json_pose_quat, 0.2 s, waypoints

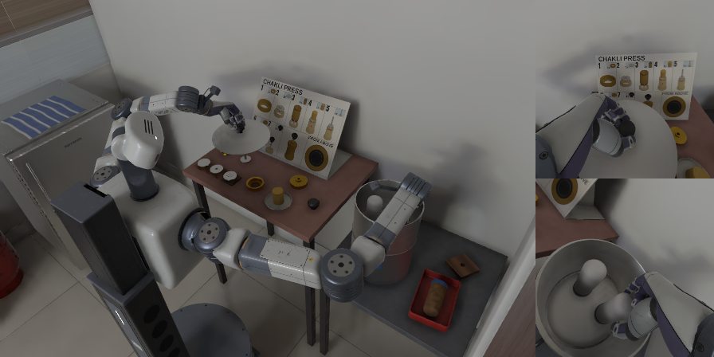R 539 -565 282, -1 0 -100, 96 28 -1, 38, tips 15 11 124, 15 83 125, 7 44 74, -10 40 66, -22 39 59. L 517 48 432, 14 -53 -84, -97 -26 0, 25, tips 15 -26 125, 20 -66 125, 4 -65 126, -13 -58 120, -28 -62 110. Base. Camera -380 -789 1210, 59 48 -65, 57 -82 -8
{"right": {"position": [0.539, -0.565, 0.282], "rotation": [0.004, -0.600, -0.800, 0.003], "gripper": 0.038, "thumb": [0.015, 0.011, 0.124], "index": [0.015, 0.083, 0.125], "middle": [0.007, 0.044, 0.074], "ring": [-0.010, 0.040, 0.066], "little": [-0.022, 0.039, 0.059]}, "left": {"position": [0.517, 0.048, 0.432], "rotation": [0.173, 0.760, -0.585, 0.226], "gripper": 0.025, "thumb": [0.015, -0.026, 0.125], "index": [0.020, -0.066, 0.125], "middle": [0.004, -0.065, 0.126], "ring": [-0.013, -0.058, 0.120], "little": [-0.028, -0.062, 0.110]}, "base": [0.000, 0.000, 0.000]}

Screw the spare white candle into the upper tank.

{"right": {"position": [0.540, -0.565, 0.283], "rotation": [0.003, -0.413, -0.911, -0.001], "middle": [0.007, 0.044, 0.073], "little": [-0.021, 0.039, 0.059]}, "left": {"position": [0.517, 0.048, 0.433], "gripper": 0.010, "thumb": [0.019, -0.051, 0.116], "index": [0.020, -0.049, 0.119], "middle": [0.005, -0.057, 0.122], "ring": [-0.013, -0.059, 0.121]}}
